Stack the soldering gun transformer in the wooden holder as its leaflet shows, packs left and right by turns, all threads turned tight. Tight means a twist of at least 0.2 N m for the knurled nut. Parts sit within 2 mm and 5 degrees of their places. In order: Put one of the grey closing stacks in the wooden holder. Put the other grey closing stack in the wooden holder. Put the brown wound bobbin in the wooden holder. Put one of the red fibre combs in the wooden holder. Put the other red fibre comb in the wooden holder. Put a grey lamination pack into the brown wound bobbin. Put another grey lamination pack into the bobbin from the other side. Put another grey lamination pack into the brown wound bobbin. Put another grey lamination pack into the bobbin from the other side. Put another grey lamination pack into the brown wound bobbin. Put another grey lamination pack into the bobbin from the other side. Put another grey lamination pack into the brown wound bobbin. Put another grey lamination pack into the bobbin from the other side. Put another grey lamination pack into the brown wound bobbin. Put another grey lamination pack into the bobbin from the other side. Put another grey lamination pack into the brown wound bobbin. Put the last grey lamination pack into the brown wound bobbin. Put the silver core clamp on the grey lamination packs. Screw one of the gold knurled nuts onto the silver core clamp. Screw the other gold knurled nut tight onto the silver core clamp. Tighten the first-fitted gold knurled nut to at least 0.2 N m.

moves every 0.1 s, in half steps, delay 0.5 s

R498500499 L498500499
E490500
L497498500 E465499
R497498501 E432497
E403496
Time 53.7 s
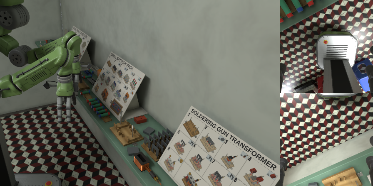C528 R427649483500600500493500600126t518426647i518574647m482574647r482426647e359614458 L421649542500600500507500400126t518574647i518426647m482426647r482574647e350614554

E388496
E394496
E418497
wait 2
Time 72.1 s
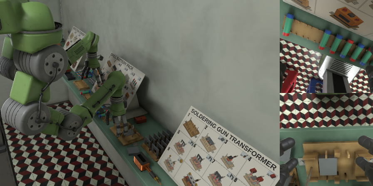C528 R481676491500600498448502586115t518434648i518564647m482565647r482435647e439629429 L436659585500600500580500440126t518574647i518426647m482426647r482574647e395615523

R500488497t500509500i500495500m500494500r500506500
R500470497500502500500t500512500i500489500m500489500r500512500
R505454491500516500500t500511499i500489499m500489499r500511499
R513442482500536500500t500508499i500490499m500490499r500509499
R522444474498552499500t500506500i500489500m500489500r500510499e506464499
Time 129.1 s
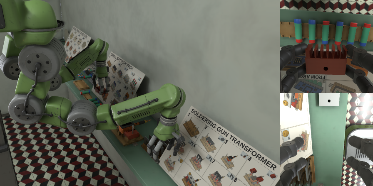C528 R532659430500600500416500446066t519459647i518541647m482541647r482459647e458616422 L455662558500600501433499574053t518534646i518465646m482465646r482534646e397627515

L559500417498422499500
L558500418500422497500
L556504421500424497500
L545510433498438499500
L532516454498454499500
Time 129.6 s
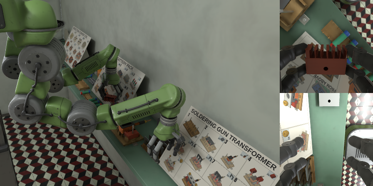C528 R532659430500600500416500446066t519459647i518541647m482541647r482459647e458616422 L472662535499600501400499509053t518534646i518465646m482465646r482534646e404627511

L515510476498476499500
L502502494500492497500
L497498500
hold
hold
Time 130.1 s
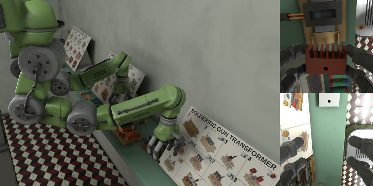C528 R532659430500600500416500446066t519459647i518541647m482541647r482459647e457616422 L486664517499600501413499450053t518534646i518465646m482465646r482534646e415629507

hold
hold
L497498503
hold
hold
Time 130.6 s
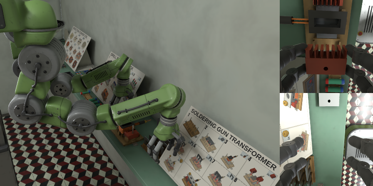C528 R532659430500600500416500446066t519459647i518541647m482541647r482459647e457616422 L486665516500600501415500447053t518534646i518465646m482465646r482534646e415630507

hold
L496506499
L494510500501502498500
L494508500
hold
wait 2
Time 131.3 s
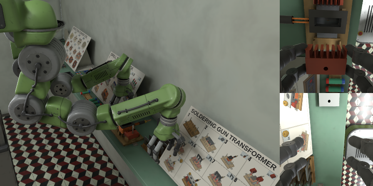C528 R532659430500600500416500446066t519459647i518541647m482541647r482459647e457616422 L486665516500600501415500447053t518534646i518465646m482465646r482534646e415630507

L497502500502500501500t500469490i500546480r500456481e502496501
L499506502e500496500
L497508500e497500500
L497508500501500498500e497502500
Le499500502
hold
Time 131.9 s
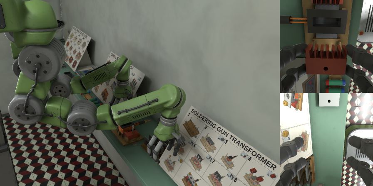C528 R532659430500600500416500446066t519459647i518541647m482541647r482459647e457616422 L486667516500600501415501448053t518534646i518465646m482465646r482534646e414631507

hold
hold
L497516500
L497532500
L497542500
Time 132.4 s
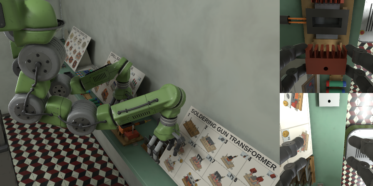C528 R532659430500600500416500446066t519459647i518541647m482541647r482459647e457616422 L486668516500600502415501448053t518534646i518465646m482465646r482534646e413631507

L497544500498502499500
L497536500
L497528500
L497522500
L497516500
